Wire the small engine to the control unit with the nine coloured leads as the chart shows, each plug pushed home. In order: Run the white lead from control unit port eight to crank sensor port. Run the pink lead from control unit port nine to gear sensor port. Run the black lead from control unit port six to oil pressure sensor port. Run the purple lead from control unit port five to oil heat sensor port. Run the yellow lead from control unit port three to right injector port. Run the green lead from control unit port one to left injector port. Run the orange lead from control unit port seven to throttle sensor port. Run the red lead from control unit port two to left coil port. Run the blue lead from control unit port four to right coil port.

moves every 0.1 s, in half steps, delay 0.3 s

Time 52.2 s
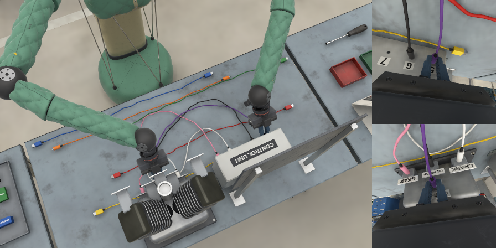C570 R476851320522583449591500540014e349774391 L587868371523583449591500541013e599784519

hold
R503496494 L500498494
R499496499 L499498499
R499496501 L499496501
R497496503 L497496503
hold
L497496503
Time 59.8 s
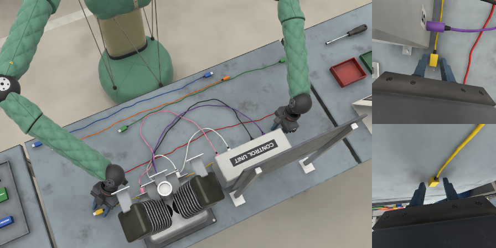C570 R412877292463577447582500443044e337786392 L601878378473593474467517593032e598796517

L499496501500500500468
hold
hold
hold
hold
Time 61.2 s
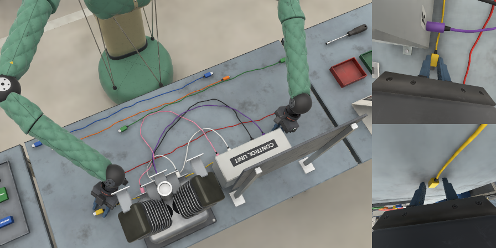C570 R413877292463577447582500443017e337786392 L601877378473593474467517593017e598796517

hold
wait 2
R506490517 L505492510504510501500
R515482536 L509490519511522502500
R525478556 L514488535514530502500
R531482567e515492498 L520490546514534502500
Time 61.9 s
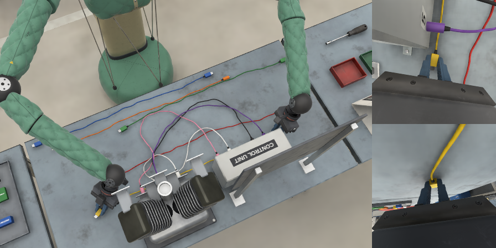C570 R413877292463577447582500443017e337786392 L601878378473593474467517593017e598796517

R535486577e524494495 L526492557514536502500
R538488577 L527496558514536502500
R531494567 L523502549511530500500
R522494550 L514506535507524498500
R508496529 L504506520504516498500
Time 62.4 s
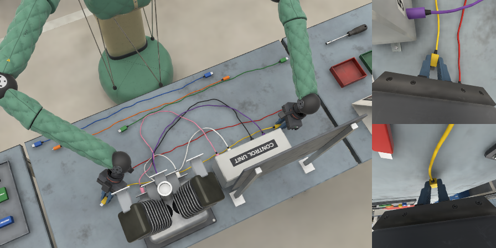C570 R421873310463576447582500443017e336782392 L607876390465594496497504600017e597797515

R502498515 L499500510503508500514
R499498507 L497498503500502500507
hold
hold
hold
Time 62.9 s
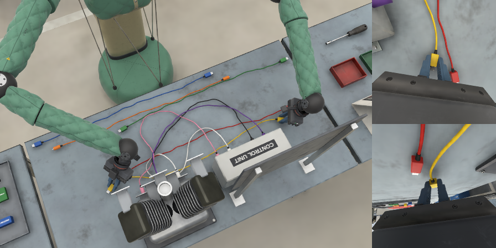C570 R424873317463577447582500443017e336781392 L609878395465594504510500599020e597798515

hold
L497494500500500497500
L496496502499500483500e489488479
L496498502496500469500
L497500503496500461500
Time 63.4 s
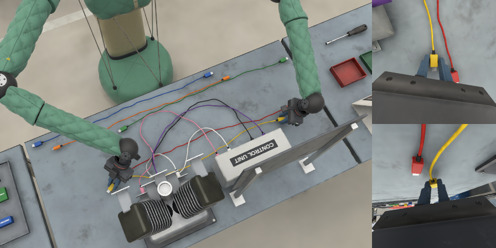C570 R424873317463577447582500443017e336781392 L609878395466594503510500600024e597798515

L497500503496500461500
L497498500496500461500
L500496500496500458500
L501496501497500459500e488478478
L499494501496500461500
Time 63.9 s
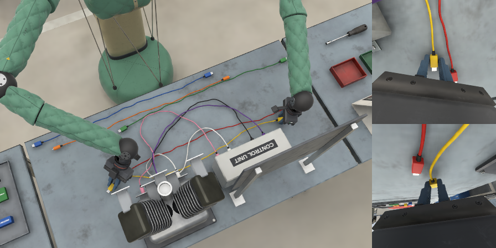C570 R424873317463577447582500443017e336781392 L609879395493600500510500600024e599790518

L499492501496500461500
L497494503496500461500
L496492502496500463500e482488464
L496494502496500469500e482492464
L499494501498500479500
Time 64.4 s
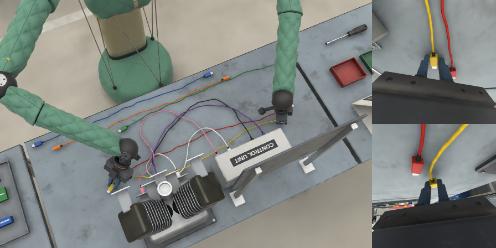C570 R424873317463577447582500443017e336781392 L610878395528596497510500600024e598782518

hold
L497498503500500497500
hold
L499498501501500499490
L499496501500500500490
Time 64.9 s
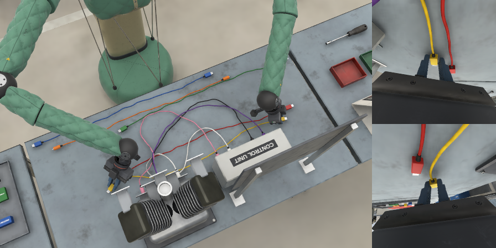C570 R424873317463577447582500443017e336781392 L609878395546589495510500600024e597780515

L499496501500500500481
hold
hold
hold
hold
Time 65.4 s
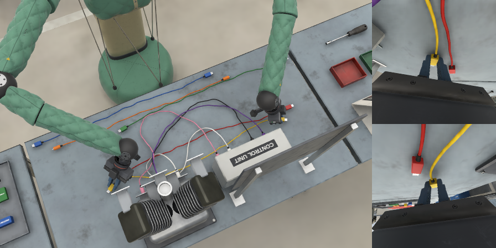C570 R424873317463577447582500443017e336781392 L609878395547588496510500600017e597780515

R499484507500496500500 L492482506500504500500
R502470515500492500500 L482466511500510500500
R505456530500486500500 L465450517500516500500e502480510
R508452541500480500500 L447444524500520500500e503476514
R514446546500474500500 L429442524500526500500e503478514
R521444547500468500500 L416442517500532500500e500478508
R528442546500466500500 L408444507500536500500e496478499
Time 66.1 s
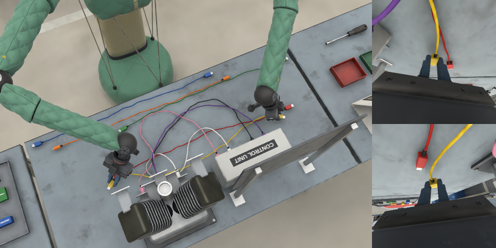C570 R426866322468576444587500451017e331777394 L603870398546588491520500598017e599775521

R535442541501464499500 L401448498501538501500e493480490
R544438535500460500500 L398452487501540501500e488484478
R546442527500460500500 L403460478501540501500e485488469
R553442519500460500500 L405464464500540500500e480490460
R557444512500460500500 L409470454499540501500e476492450
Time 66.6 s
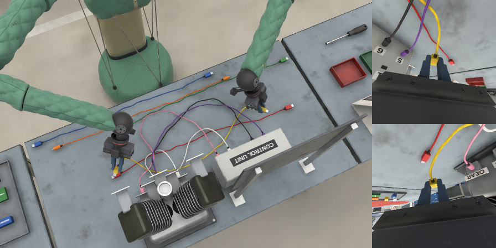C570 R435850334489576436599500484017e324769397 L577856398540588476553500585017e599767525

R559446501499460499500 L419480443499540501500e473498442
R559452492500462497500 L430486437500538500500e471506437
R559456481501464499500 L441492431500536500500e470512436
R557462474500466500500 L454498427500534500500e467516433
R550470467499470499500 L469502425499530501500e468520437
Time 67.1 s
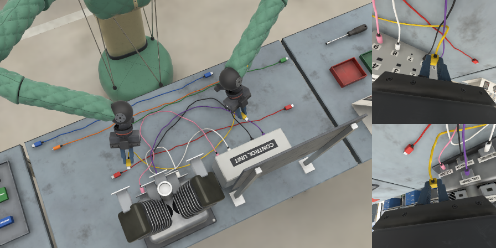C570 R449838335510576436599500516017e324763399 L558851385530589465577500564017e594764515

R545478463499474499500 L481504427499526501500e468526437
R534490461499482499500 L499504442499518501500e476526453
R524496465500488500500 L510504457497512500500
R512500478 L512502478499506499500
L504498493
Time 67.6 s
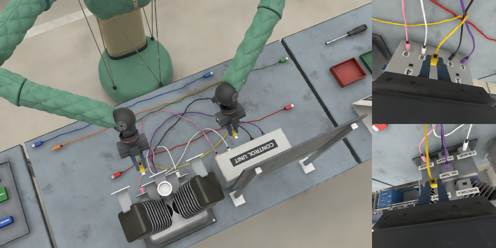C570 R461832326525576440592500539017e329762397 L551852367520589459590500543017e588767503

L500494500
R497496503
hold
hold
hold
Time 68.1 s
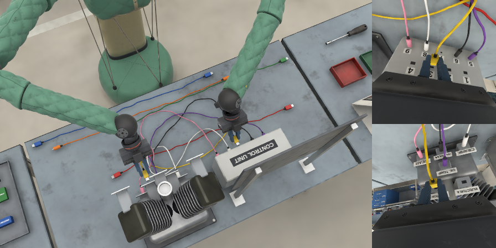C570 R463833323527576441591500541017e331763397 L552852363519589458591500541017e587768501

hold
R502496504 L502498504
hold
R502496504 L502498504
hold
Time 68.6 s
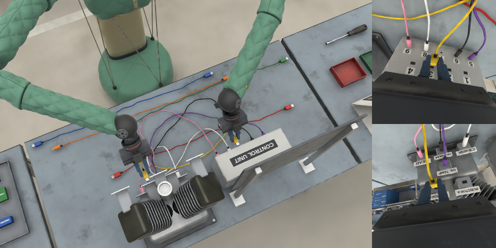C570 R463833322527576441591500541017e331763397 L553853363519589458591500541017e587768501

hold
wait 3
R501496499 L503496494
R503496491 L505496488
R505498488 L505498486
R504498487499500499500 L507496487
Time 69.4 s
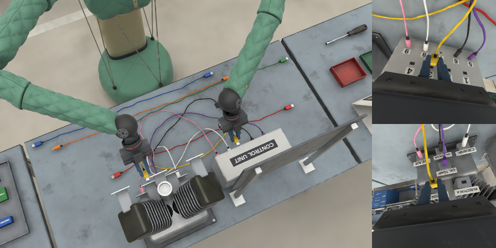C570 R463833322527576441591500541017e331763397 L553853363519589458591500541017e587768501

R505496488 L507496487499500501500
R507496487 L505494488
R508494486 L508496486
R508496483 L509496481
R508496483 L508496483
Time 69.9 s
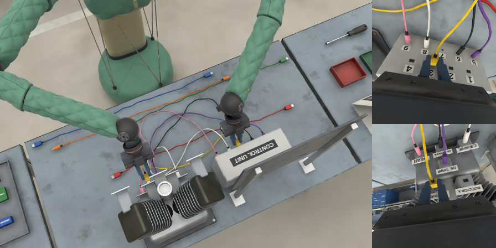C570 R465833319527576441591500541017e333763396 L555853359518589458591500541017e586769499

R507496484 L507496484e484510474
R505496488
hold
hold
R503496497 L503496494
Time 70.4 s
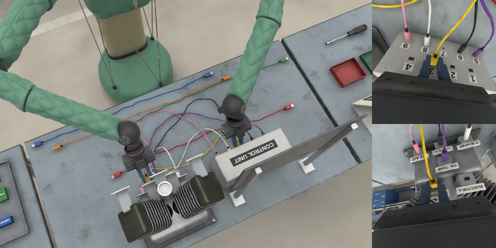C570 R466833317527577442591500541017e336764395 L555853357518589459591500541017e584770496

R500496500 L500496500
R500496503 L500496503
R499496504 L499496504
hold
hold
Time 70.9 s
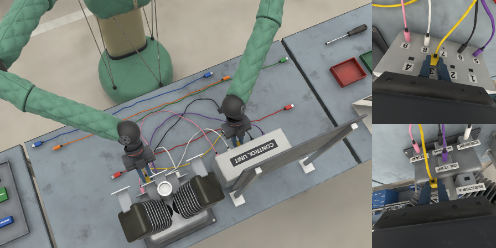C570 R466833317527576441591500541017e335764395 L555853357518589458591500541017e585770497

R499496504500500500515 L500496503499500499515
R499496504500500500510 L500496503500500500510
L500496503500500500500
hold
hold
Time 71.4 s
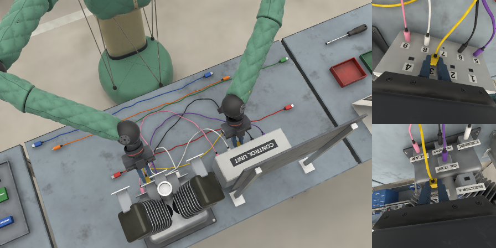C570 R466833317527576441591500541032e334764395 L555853357519589458591500541018e585769498

hold
hold
hold
hold
hold
R499490507e517498497 L496488507
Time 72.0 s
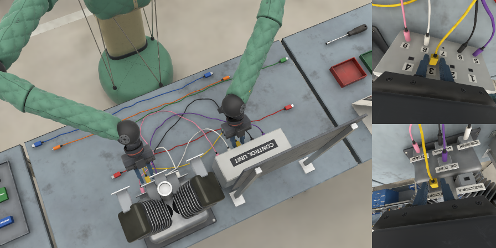C570 R466833317527576441591500541027e334764395 L555853357519589458591500541027e585769498

R493478516 L493476513
R488468527500502500503 L498464526499496499503
R484470535500506500500 L507460539499490499500
R483476539501512501500 L517464555499484499500e511484521
R482484543501518501500 L528474567499478499500e517486532
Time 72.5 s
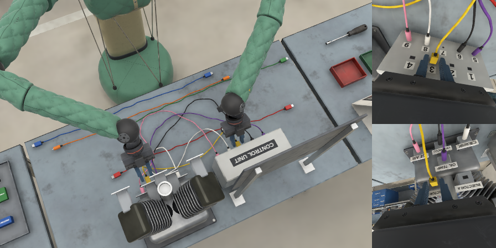C570 R464829320527576441591499541027e333761397 L555848361520588458591500542030e586767500

R483494547501522501500 L538484577499472499500e521492539
R480504550501526501500 L547494588499466499500e524498544
R479510552501530501500 L553496593499462499500e526500549
R476516555503532500500 L556502599499462499500e527504553
R475522559504534501500 L559508604497460497500e527508556
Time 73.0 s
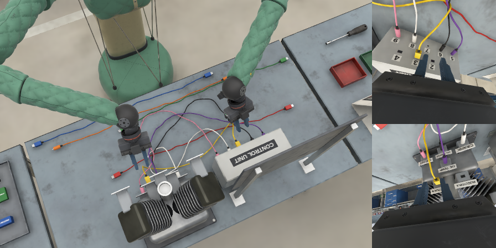C570 R460827330517577438597500526030e330758398 L562844377529587461580500560030e593762513

R474528560504536501500 L559512604497460497500e526512554
R474534560504538501500 L560516603500460497500e523512552
R472540562503540500500 L562518604500458497500
R471544560503540500500 L559520601500458497500
R471546560503540500500 L559522601500460497500e517522546
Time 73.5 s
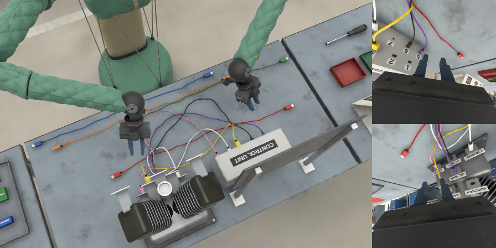C570 R453834345497578438600499495030e333757397 L577847403542586472554501584030e601763532

R471548560504542501500 L560522600501460496500e516518548
R470550562503542500500 L560524603500458494500e514520546
R471548560504540498500 L557528600501458496500e516530548
R470550562504540498500 L559528601501458496500e519552556
R472548556503538500500 L557530597501460496500
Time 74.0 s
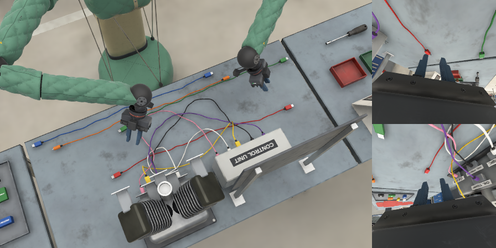C570 R447846360476580444592500460030e339762395 L593853429552584488521500598030e606767549

R473548552503536500500 L556532596501460496500
R472546550501534499500 L556530593500462497500
R472544548501532499500 L551530589500464497500
R473540543501528499500e515530492 L544528579501466496500e504518531
R474536539501526499500 L538526568503470497500e502512518
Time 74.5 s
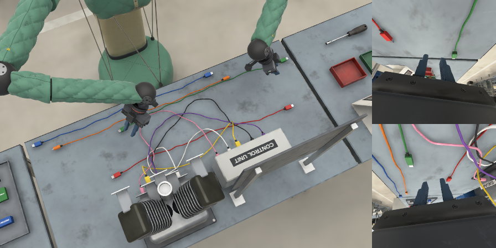C570 R440859374461581457574500432030e343770393 L608862454555583508486500599030e610778567

R478530532501520499500 L530522550501476499500e502512510
R481528526501516499500 L521520536500482500500e502512504
R484518518500510500500 L514514524500490500500
R489508509 L506506511
R493500504500502500500
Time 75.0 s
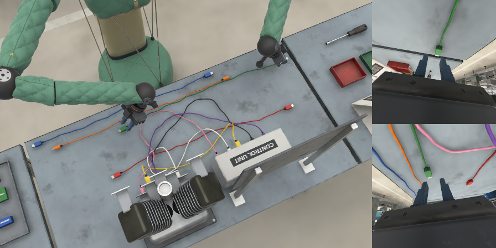C570 R434869384454582467558500419030e343776392 L618869469553582522462500593030e610782576

R497498503
hold
hold
L497496503
hold
hold
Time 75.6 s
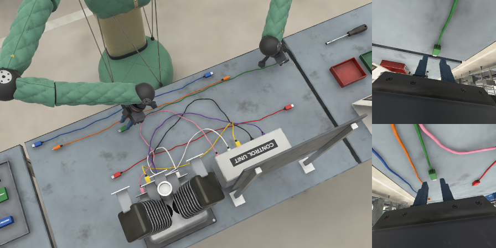C570 R433870385453582468556500417030e343777392 L619870471552582523461500592030e610783577

R494498500 L494494500
hold
hold
hold
R499510501500502500500 L500510506500496500500
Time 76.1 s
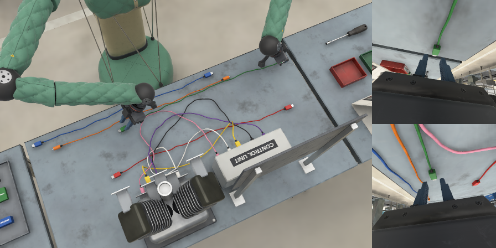C570 R433870385453582468556500417030e342777392 L619870471552582522461500592030e610783577

R499524501500504500500 L503524508500492500500
R499532501 L502532507
R497530500 L500530503
R497520500 L497518503
R497508503 L496504502
L496498502
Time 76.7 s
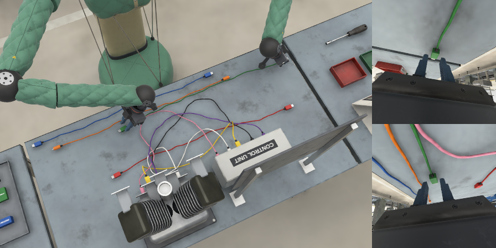C570 R433875384452582468555500416030e344781391 L619876472551582524458500591030e611785575

hold
R499498501501500499470 L499498501500500497470
hold
R497498500500500500500 L499496501500500500500
R497498500
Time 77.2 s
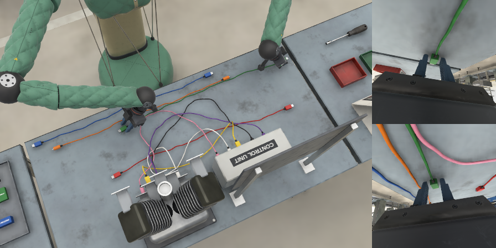C570 R433877385452582468555500416030e344782391 L619878472552582524458500591030e611785575

hold
hold
hold
hold
hold
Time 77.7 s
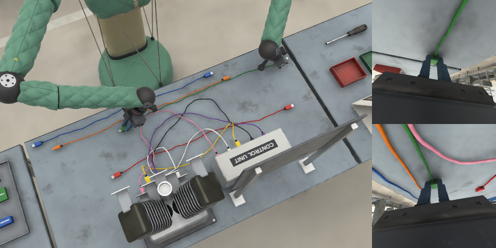C570 R433878384452582469555500416017e344782391 L619878472552582524458500591017e611785575

hold
L497496500
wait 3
R500484503500496500500 L494482500500504500500
R506470503500490500500 L491468495500510500500e498488487
R513458498500484500500 L485460484500518500500
R517456491500480500500 L478456471500526500500
R522450482500476500500e516468501 L470454456500532500500
R526450475500472500500e513466501 L467456445500536500500
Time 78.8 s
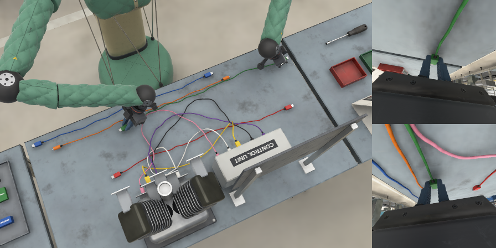C570 R435873385454582466560500420017e343779391 L618873470553582521464500593017e610783576

R533446468499468499500e514466502 L461456433499538499500
R537448463499466499500 L456456424499540499500
R540446460499464499500 L452458417500540500500
R541448456500462500500 L450460413500540500500
R544446450499460501500 L447464407500542500500e490478425
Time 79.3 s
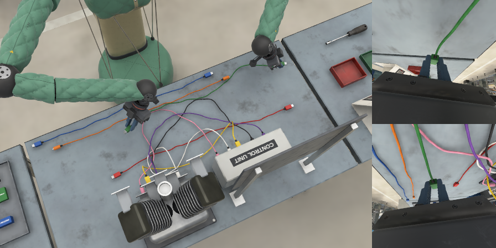C570 R443861377464582455578500438017e344770392 L610863455558582503495500600017e610778570

R545450449497460500500 L447468404499542499500e487474423
R546450447499460499500 L446470400499540499500e486480418
R546454447499460499500 L446474400500540500500e485486420
R549454445499458499500 L446478397499542501500e480484416
R546456445499460499500 L448482400499540501500
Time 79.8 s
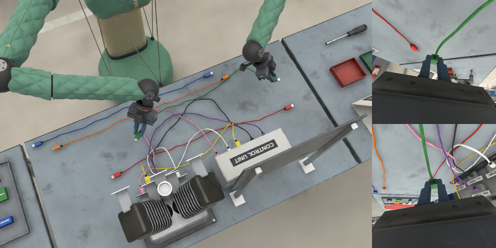C570 R455848365481581445595500468017e345763394 L597855430555582483531499595017e608772554

R546458445499460499500 L450484398497540500500
R543464448499460499500 L453488404499540499500
R543468448499462499500 L457492405500542500500e478500427
R542470449499464499500 L460494411500542500500e476500429
R538476453499468499500 L468496420497540500500e480504440
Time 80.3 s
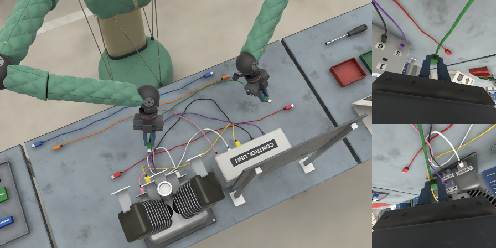C570 R468838351502581441600500504017e344760394 L585851404545582464562500578017e604769537

R534480455499470499500 L472498427497538500500
R531486458500472500500 L481500436499534501500
R524492462501476499500 L488502445500530500500
R519498468500482497500e522514494 L500504456500522500500
R513500471499486499500e522516494 L504502466500516500500
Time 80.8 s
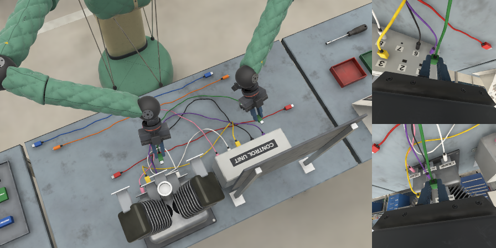C570 R478833338518581444595500532017e346760394 L577851383530582451585500552017e600769525

R508498483e522516494 L506498481
R504498493e520516494 L501498493
R500496500e518512495 L500496500499500499500
Re515512495 L499496501
hold
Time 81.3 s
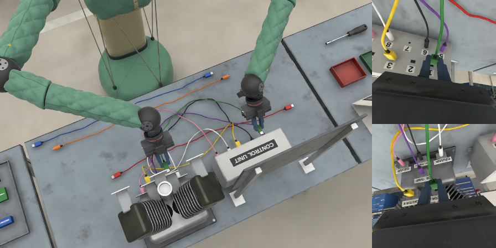C570 R482833331524581446591500541017e348762394 L578853375524582448591500542017e598771521

hold
R499498499509500503500 L500498497
R500498497514500505500 L501498493
R500496494512500505500 L502498489
R498498493 L502496489
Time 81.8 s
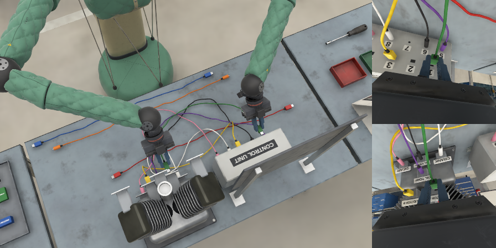C570 R482833331524582448591500541017e348762393 L578853374524582447591500542017e598771521

R500498492 L502494489
R501496490 L502494486
R502496489 L504496484
R505498486 L506496481e485506467
R506500481 L507496484
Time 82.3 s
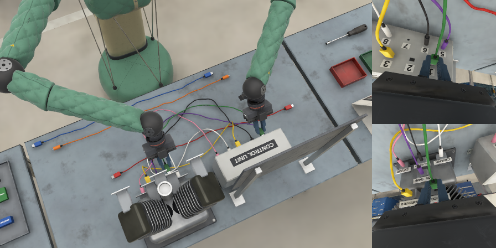C570 R483833329522585452591500541017e351762393 L580853371524582448591500542017e597771519

R508500480 L505496486
R506500481 L504496490
R505500483 L503496491
hold
R502500486497500497500
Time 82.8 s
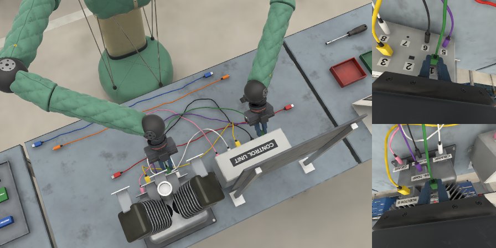C570 R484833326521586453591500541017e354763393 L581853369524582448591500542017e596771516

hold
hold
R501498493 L498496496
R499498499 L497496500
R497498500
R496498502 L497496503
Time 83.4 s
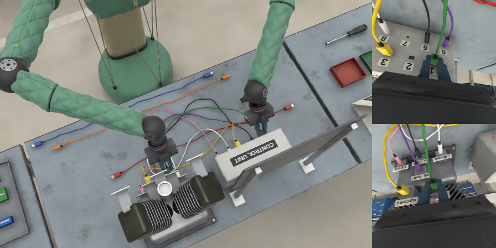C570 R485833326521586453591500541017e355763392 L581853369524582448591500542017e596771516

R496498502
hold
hold
R496498502500500500514 L497496503500500500515
R496498502500500500510 L497496503500500500510
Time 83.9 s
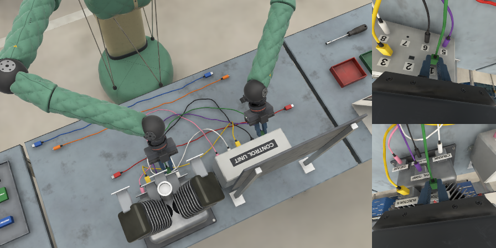C570 R485833326522585452591500541017e353763392 L581853369524582448591500542017e597771517

hold
hold
hold
hold
R495490506 L495490506
R493478513 L491478513
